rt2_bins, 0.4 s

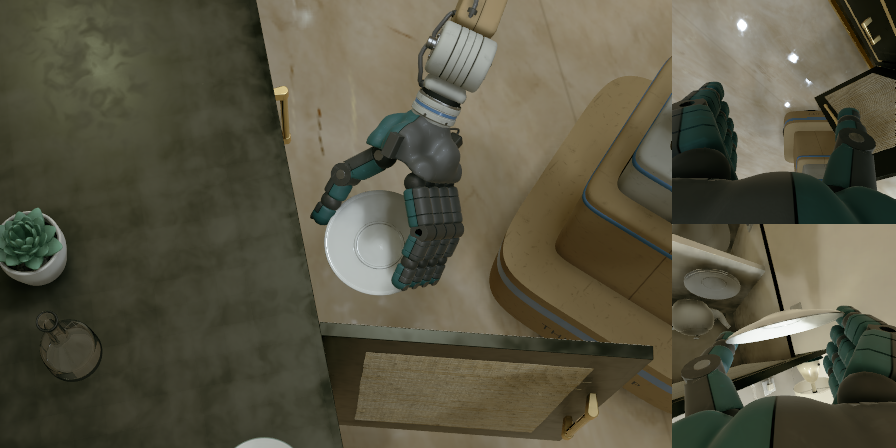R 497 -357 255, 82 7 -58, 9 97 24, 137, tips 0 -83 181, 43 80 184, 14 80 184, -14 80 184, -43 80 184. L 676 242 323, 0 0 -100, 0 -100 0, 156, tips 0 97 180, 43 -93 183, 14 -93 183, -14 -93 183, -43 -93 183. Camera 960 -128 1653, -30 -19 -93, -56 83 1

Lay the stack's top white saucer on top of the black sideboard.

0 130 131 146 127 129 127 55 128 128 128 128 128 128 128 128 128 128 128 128 128 128 128 128 128 128 128 128 128 0 128 128 128 128 128 128 128 128 128 128 128 128 128 128 128
